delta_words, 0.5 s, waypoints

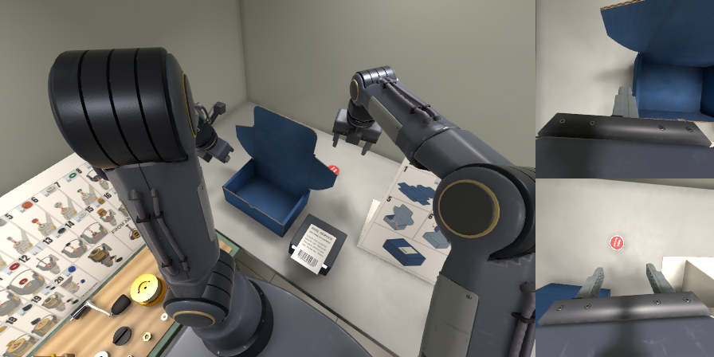R 237 471 484, 12 97 23, 91 -1 -41, 72. L -129 520 485, 23 91 34, 80 2 -59, 0. Base. Head 33 52. Camera 667, 0 79 61, 100 0 0

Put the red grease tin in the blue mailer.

R right 3 down 118 away 63 tipnear 2 ccw 3 tipleft 1 L away 6 tipaway 1 ccw 2 tipright 1 B500500500
